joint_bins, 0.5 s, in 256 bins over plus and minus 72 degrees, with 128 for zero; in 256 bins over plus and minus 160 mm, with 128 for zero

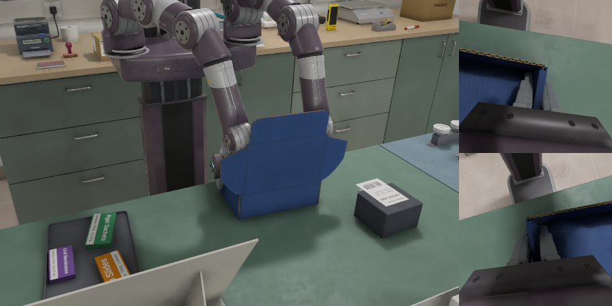R joints -22 76 13 67 16 52 13, 374 -11 42, -49 5 -87, 9 100 0, 19. L joints 2 69 28 62 -6 48 0, 390 219 28, -45 7 -89, 7 100 4, 15. Torso joints 821. Base. Camera 1343 -424 689, -81 36 -46, 40 92 1

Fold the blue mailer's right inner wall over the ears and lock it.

128 128 128 128 127 127 129 25 128 128 128 128 128 128 128 36 128 128 128 128
